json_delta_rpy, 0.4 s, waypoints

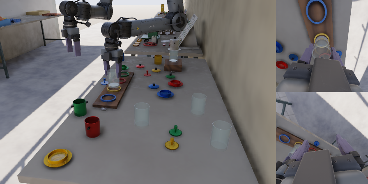R 463 6 186, 0 0 -100, 0 -100 0, 94. L 352 206 100, 0 0 -100, 42 -91 0, 58. Base. Camera 872 1121 469, -54 -74 -41, -81 59 0

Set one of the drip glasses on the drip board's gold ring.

{"right": {"position": {"x": 0.1, "y": 0.0, "z": -0.1}}, "left": {"position": {"x": -0.5, "y": 0.4, "z": -17.0}, "rotation": {"roll": 0.0, "pitch": 0.0, "yaw": -0.1}, "grip": 0.54}, "base": {"forward": -0.1, "left": 0.1, "turn_left": 0.0}}
